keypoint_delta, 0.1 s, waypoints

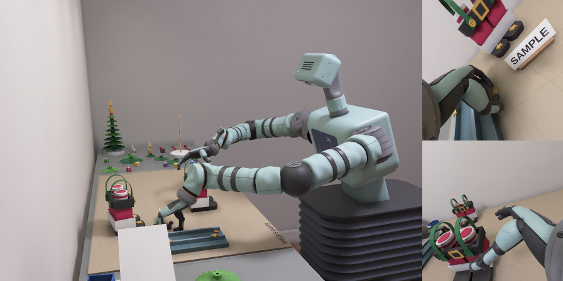R -75 409 1526, -8 45 -89, -99 2 10, 81, tips 13 -20 98, 18 99 98, 3 99 100. L -142 532 1207, -1 100 0, 96 1 26, 11, tips 14 -23 90, 14 -56 92, 6 -36 62. Base. Camera 539, -1 20 98, 100 3 0

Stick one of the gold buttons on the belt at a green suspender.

R499499500501502501501501500t500499500i500500500m500500500 L501504500494500497503500499t499500500i500500500m500500500 B499501500
